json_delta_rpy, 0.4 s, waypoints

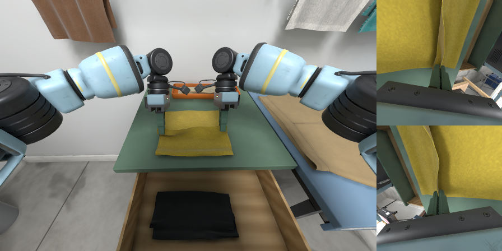R 547 -120 837, -49 -1 -87, 87 2 -49, 2. L 535 90 837, -48 0 -88, -88 0 48, 2. Base. Head 0 45. Camera 242 0 1153, 71 0 -71, 0 -100 0

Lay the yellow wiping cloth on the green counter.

{"right": {"position": {"x": 2.0, "y": -0.9, "z": 0.1}, "rotation": {"roll": 0.0, "pitch": 0.1, "yaw": 0.0}, "grip": 0.00}, "left": {"position": {"x": 6.4, "y": 0.2, "z": 1.1}, "rotation": {"roll": 0.0, "pitch": 0.1, "yaw": 0.0}, "grip": 0.00}, "base": {"forward": 0.1, "left": 0.0, "turn_left": 0.0}, "head": {"pan": -0.1, "tilt": -0.2}}
